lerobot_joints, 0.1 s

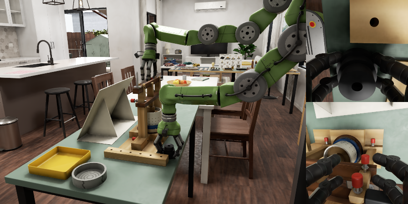R joints 6 38 40 23 150 127 -136, 664 -191 280, 1 26 -97, -3 -97 -26, 45, tips 18 -30 147, 18 30 147, -18 30 147, -18 -30 146. L joints -14 -2 31 56 149 101 -17, 475 100 14, 0 0 -100, 100 1 0, 38, tips 19 27 145, 18 -27 146, -18 -26 146, -18 26 145. Torso joints 847. Base. Camera 259 948 479, 31 -91 -26, -95 -31 -2
{"right_j1.pos": 5.6, "right_j2.pos": 38.1, "right_j3.pos": 40.2, "right_j4.pos": 22.8, "right_j5.pos": 150.2, "right_j6.pos": 126.9, "right_j7.pos": -136.0, "right_grip.pos": 35, "right_thumb_x.pos": 18.5, "right_thumb_y.pos": -30.3, "right_thumb_z.pos": 146.5, "right_index_x.pos": 18.4, "right_index_y.pos": 30.4, "right_index_z.pos": 146.8, "right_middle_x.pos": -18.4, "right_middle_y.pos": 30.4, "right_middle_z.pos": 146.9, "right_ring_x.pos": -18.4, "right_ring_y.pos": -29.8, "right_ring_z.pos": 146.5, "left_j1.pos": -13.9, "left_j2.pos": -2.2, "left_j3.pos": 30.6, "left_j4.pos": 55.6, "left_j5.pos": 148.7, "left_j6.pos": 101.1, "left_j7.pos": -17.1, "left_grip.pos": 30, "left_thumb_x.pos": 18.8, "left_thumb_y.pos": 26.9, "left_thumb_z.pos": 145.5, "left_index_x.pos": 18.4, "left_index_y.pos": -27.3, "left_index_z.pos": 145.6, "left_middle_x.pos": -18.4, "left_middle_y.pos": -26.5, "left_middle_z.pos": 145.5, "left_ring_x.pos": -18.4, "left_ring_y.pos": 26.4, "left_ring_z.pos": 145.4, "t1.pos": 847.1, "forward.pos": 0.0, "left.pos": 0.0, "turn_left.pos": 0.0}

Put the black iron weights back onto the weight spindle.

{"right_j1.pos": 5.7, "right_j2.pos": 38.0, "right_j3.pos": 41.7, "right_j4.pos": 22.4, "right_j5.pos": 149.2, "right_j6.pos": 128.5, "right_j7.pos": -136.8, "right_grip.pos": 35, "right_thumb_x.pos": 18.5, "right_thumb_y.pos": -30.9, "right_thumb_z.pos": 146.7, "right_index_x.pos": 18.4, "right_index_y.pos": 30.1, "right_index_z.pos": 146.8, "right_middle_x.pos": -18.4, "right_middle_y.pos": 30.4, "right_middle_z.pos": 147.0, "right_ring_x.pos": -18.4, "right_ring_y.pos": -29.5, "right_ring_z.pos": 146.5, "left_j1.pos": -13.9, "left_j2.pos": -3.7, "left_j3.pos": 32.8, "left_j4.pos": 57.2, "left_j5.pos": 147.2, "left_j6.pos": 104.2, "left_j7.pos": -18.6, "left_grip.pos": 18, "left_thumb_x.pos": 18.6, "left_thumb_y.pos": 1.9, "left_thumb_z.pos": 135.9, "left_index_x.pos": 18.4, "left_index_y.pos": 8.4, "left_index_z.pos": 130.1, "left_middle_x.pos": -18.4, "left_middle_y.pos": 8.2, "left_middle_z.pos": 130.3, "left_ring_x.pos": -18.4, "left_ring_y.pos": -8.7, "left_ring_z.pos": 130.0, "t1.pos": 847.2, "forward.pos": -0.1, "left.pos": -0.2, "turn_left.pos": 0.0}
